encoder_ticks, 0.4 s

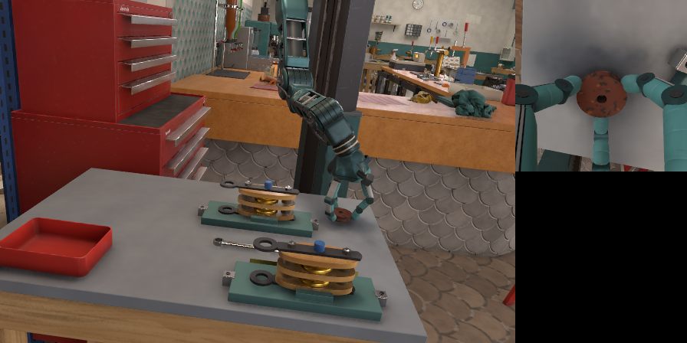R joints -86 23 67 36 -74 112, 50 464 872, 0 0 -100, 85 -52 0, 49, tips 0 -32 152, 29 17 152, -28 16 152. Torso joints 801. Base. Camera 544 1287 1277, -29 -90 -33, -96 28 10
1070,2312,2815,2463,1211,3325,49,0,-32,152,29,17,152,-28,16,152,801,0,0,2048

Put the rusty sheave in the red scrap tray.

1117,2293,2999,2424,1112,3465,34,0,-12,144,2,2,139,-1,1,139,801,0,0,2048
